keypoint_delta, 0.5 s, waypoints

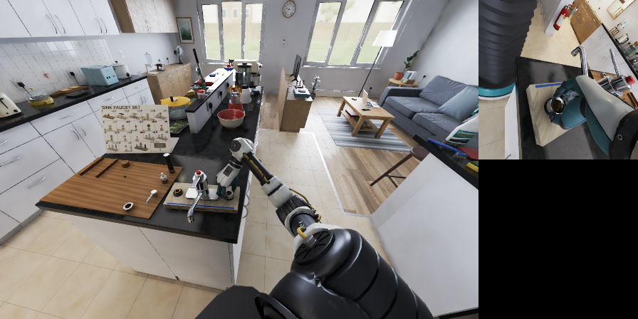R -45 570 463, 0 100 0, -73 0 -68, 29, tips 15 24 124, 23 69 125, 6 68 125, -10 40 62, -21 40 56. Base. Head -42 38. Camera 624, 0 63 78, 100 0 0

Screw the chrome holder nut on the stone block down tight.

R500501501499499460503499538t504531489i498485495m500486494r500500496l500501497 B500500500
